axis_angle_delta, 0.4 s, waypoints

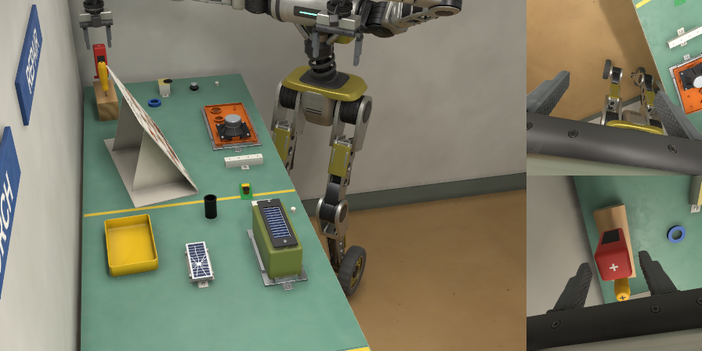R 310 -717 230, 1 0 -100, -72 69 -1, 62. L 356 191 386, 0 0 -100, 0 -100 0, 110. Base. Camera 1947 809 1090, -74 -39 -54, -47 88 1

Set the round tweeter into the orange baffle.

right position: 3.2 5.8 3.1; rotation: -0.20 0.97 0.11 0.1; gripper: 5.9
left position: 0.0 0.0 0.0
base: 0.0 0.0 0.0
